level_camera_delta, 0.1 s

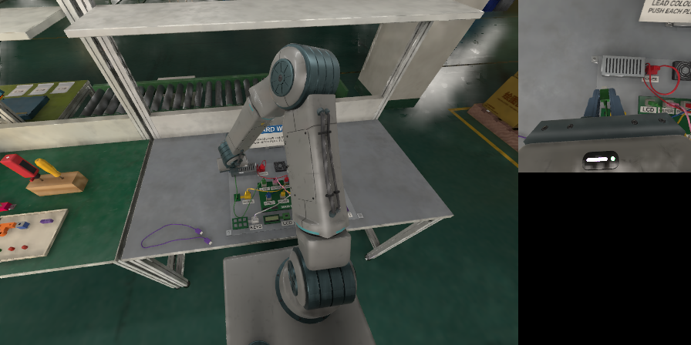R -113 670 534, -11 91 41, 96 -1 27, 16. Base. Camera 801, 0 79 61, 100 0 0

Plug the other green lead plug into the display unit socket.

R541499473486502496484 B500500500
